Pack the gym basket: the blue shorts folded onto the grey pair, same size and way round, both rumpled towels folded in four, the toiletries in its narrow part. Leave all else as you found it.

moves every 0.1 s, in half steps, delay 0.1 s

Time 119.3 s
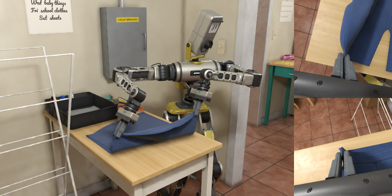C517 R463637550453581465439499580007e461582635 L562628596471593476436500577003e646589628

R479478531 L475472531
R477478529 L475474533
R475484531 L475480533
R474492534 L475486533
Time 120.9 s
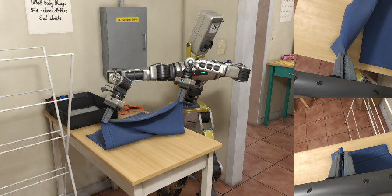C517 R446629573453581465439499580007e450590661 L545617618474594478436500577003e630581627

L500500500
hold
hold
hold
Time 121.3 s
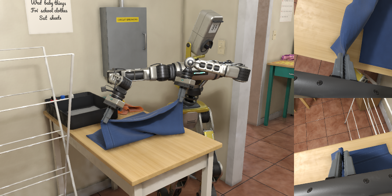C517 R446629573453581465440499580007e450590661 L545617618474594478436500577003e630581627

hold
hold
hold
hold
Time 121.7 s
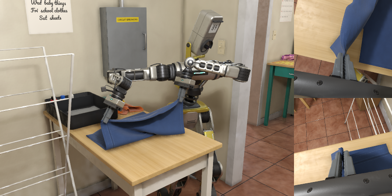C517 R446629573453581465440499580007e450590661 L545617618474594478436500577003e630581627

hold
hold
R502500498 L502500500
R503500496500498500500 L502500498 B500500498
R503500496 B500500496
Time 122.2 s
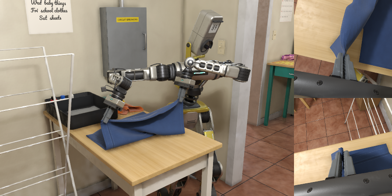C517 R446629573453581465440499580007e450590661 L545617618474594478436500577003e630581627

R503500494 L502500498 B499500495
R505500493 L505500497500498500500 B499500494
R509500491500498500500 L507500497 B499500493
R510500487 L507500495500498500500 B499500491
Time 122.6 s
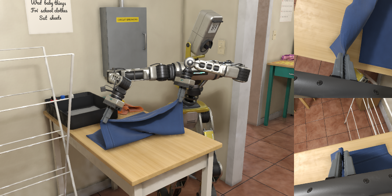C517 R445629574453581465440499580007e450589662 L544617618474594479437500578003e629581626

R512500486500498500500 L509500495500496500500e512494500 B499500490
R515500484500496500500 L511498496 B499500489
R517500480500496500500 L511498494500496500500 B499500488
R519500479500496500500 L513500492 B499500487
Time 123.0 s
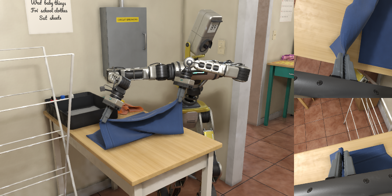C517 R444629575453581466440499580007e449588663 L543617619473594479438500578003e629580625

R520500475500494500500 L515500492500496500500 B499500486
R522500473500494500500 L515500492500494500500 B498500485
R525500471500494500500 L516500490500494500500 B498500484
R525498469500494500500 L518500491500494498500 B498500483
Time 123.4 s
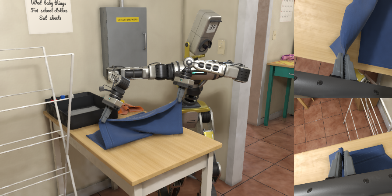C517 R443629576453581466441499581007e449586664 L543617619473594479438500579003e628580623

R527498468500494500500 L520500489500494498500 B498500482
R530500466500494500500 L520500489500494500500 B498500482
R532500464498494500500e513482468 L520500489500494500500 B498500481
R532500462498492500500e511484465 L522500487500492500500 B498500480
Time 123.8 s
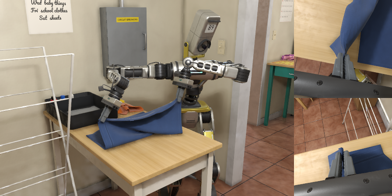C517 R442629577453582467442499581007e449584665 L542617619473594479439500579003e627580621

R532498462500492502500e514488464 L522498487500492500500 B498500479
R534502461500492500500 L522500487500492500500 B498500478
R535498457500492500500 L524500488500492500500 B498500477
R537498457500492500500 L526498486500492500500 B498500477
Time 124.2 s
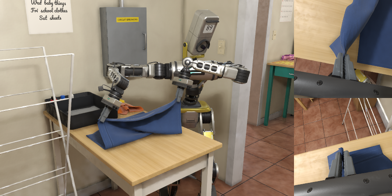C517 R441629578452581467442500582007e449581666 L542617619473594479439500579003e626581618

R539500455500492500500 L526500486500492500500 B497500477
R540500454500490500500 L527500484500492500500 B497500477
R540500454500490500500 L526500486500492500500 B497500476
R542500454500490500500 L527500484500490500500 B498500476
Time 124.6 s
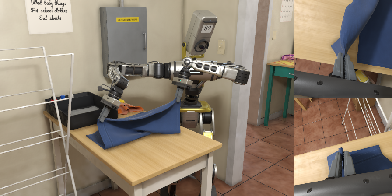C517 R441629578452581467443499582007e450579667 L541617619473594480440500580003e625581616

R542500452500490500500 L529500484500490498500 B498500476
R542500450500490500500e525486453 L529500484500490498500 B498500475
R542500452500490500500e525488455 L529500484500490500500 B497500475
R542498452498490502500 L529500484500490500500 B497500475
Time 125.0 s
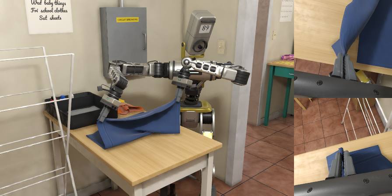C517 R440629579452582467443499582007e452577667 L541617619473594480440500580003e624582612

R542500450498490502500 L529500484500492500500 B497500475
R542498448500492500500 L529500484500492500500 B498500476
R542500450500490500500 L529500484500490500500 B498500476
R542500450500490500500 L529500484500490500500 B497501476
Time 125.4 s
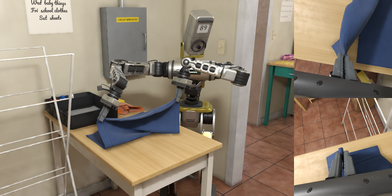C517 R440629579452581467443499582007e455577668 L541617619473594480441500580003e623582610

R542500452500490500500 L529500484500490500500e528492500 B497501476
R544498452500490500500 L529500484500490500500e526496500 B497500476
R540500454500490500500 L527500484500492500500e524502500 B498500477
R538500453498492500500 L526500486500492498500e522502499 B498500478
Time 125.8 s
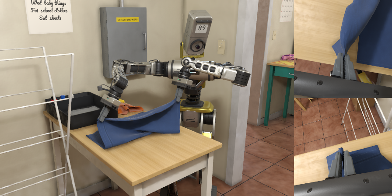C517 R440629579452581467443499582007e458577669 L541617619472594480440500580003e622582607

R540500452498492500500 L528498486500490500500e524500500 B498500478
R540500454500490500500 L526500486500490500500e524500500 B498500478
R537500457500490500500 L524500486500492500500e524500500 B498500479
R537498457500492502500 L524500486500492500500e524500500 B498500480
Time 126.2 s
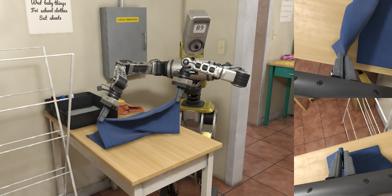C517 R440629579452581467443500582007e462578669 L541617619473594480440500580003e621582604

R537498457500492502500 L526500488500492500500 B498500481
R537500459500492500500 L524500488500492500500 B498500482
R532500460500492500500 L522498487500492500500 B498500482
R532500462500492500500 L522500489500494498500 B498500483
